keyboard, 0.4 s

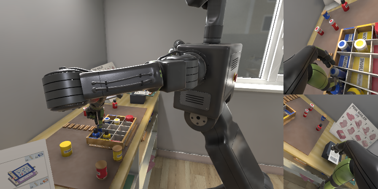R 141 251 1126, 1 100 0, -97 1 23, 96, tips 15 -12 123, 21 106 124, 4 106 125, -13 107 122, -28 104 102. L -214 417 743, 0 100 0, 46 0 -89, 30, tips 15 -24 124, 24 -69 126, 7 -69 125, -10 -40 62, -22 -40 55. Base. Camera 1301, 0 33 94, 100 0 0

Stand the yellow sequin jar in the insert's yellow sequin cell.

L> a32 r31 s37 z24 thumb 0 8 0 index 0 -8 0 middle 0 -8 0 ring 0 0 1 little 1 0 2
